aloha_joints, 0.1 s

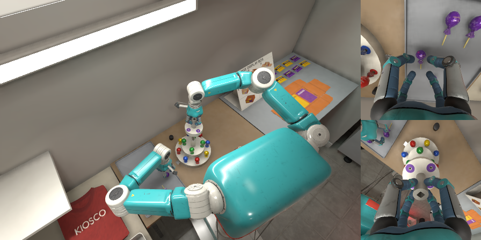R joints 116 16 -87 70 -62 83 -22, 420 77 334, 0 1 -100, 13 -99 -1, 22, tips 0 -17 123, 17 0 123, 0 18 123, -18 0 123. L joints 44 67 -60 123 69 -82 35, 349 297 83, 0 0 -100, -88 48 0, 37, tips 0 26 123, 26 0 123, 0 -25 123, -26 0 123. Torso joints 502. Base. Camera -134 410 1163, 56 -26 -79, -45 -89 -3
[0.764, 1.177, -1.055, 2.147, 1.209, -1.429, 0.608, 0.30, 0.000, 0.026, 0.123, 0.026, 0.000, 0.123, 0.000, -0.025, 0.123, -0.026, 0.000, 0.123, 2.033, 0.271, -1.523, 1.230, -1.077, 1.445, -0.389, 0.18, 0.000, -0.017, 0.123, 0.017, 0.000, 0.123, 0.000, 0.018, 0.123, -0.018, 0.000, 0.123, 0.502, 0.000, 0.000, 0.000]

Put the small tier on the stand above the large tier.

[0.763, 1.178, -1.055, 2.148, 1.209, -1.429, 0.609, 0.29, 0.000, 0.026, 0.123, 0.025, 0.000, 0.123, 0.000, -0.025, 0.123, -0.026, 0.000, 0.123, 2.026, 0.268, -1.527, 1.235, -1.082, 1.435, -0.385, 0.06, 0.000, -0.002, 0.115, -0.004, 0.000, 0.110, 0.000, -0.004, 0.110, 0.004, 0.000, 0.110, 0.502, 0.000, 0.000, 0.000]
